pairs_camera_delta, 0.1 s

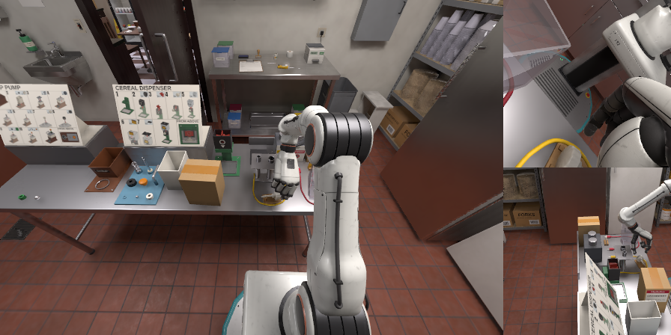R 138 102 858, -24 64 73, 14 77 -62, 37, tips 22 26 176, 22 107 178, 9 62 106, -14 57 94, -30 55 85. Base. Camera 778, 0 -68 -73

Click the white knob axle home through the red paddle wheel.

position x=-4 y=+15 z=+17 rotation rx=+0.2 ry=+0.0 rz=-0.1 grip=+1 thumb thumb_x=+0 thumb_y=+0 thumb_z=+0 index index_x=+0 index_y=-1 index_z=+0 middle middle_x=+0 middle_y=+0 middle_z=+1 ring ring_x=+0 ring_y=+0 ring_z=+0 little little_x=+0 little_y=+0 little_z=+0 | base forward=+0 left=+0 turn_left=+0.0
